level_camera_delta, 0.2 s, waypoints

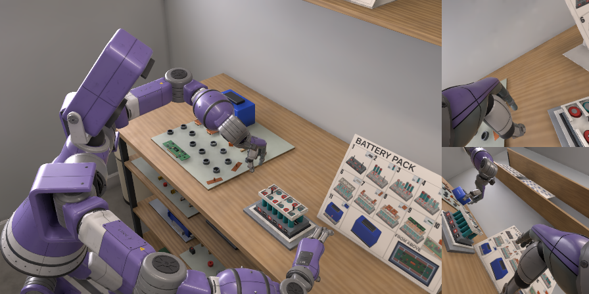R 222 954 861, 52 67 52, 15 -68 72, 96, tips 15 -12 123, 21 106 124, 4 106 125, -13 107 122. L 87 988 1301, 1 100 0, -64 0 -77, 18, tips 15 -23 125, 15 -69 126, 6 -43 74, -10 -40 66. Base. Camera 1105, -2 57 82, 100 3 0

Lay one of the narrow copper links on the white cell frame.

R500500500t500500500i500500500m500500500r500500500 L476513550500491501495t500498500i500503500m500500500r500500500 B500500500
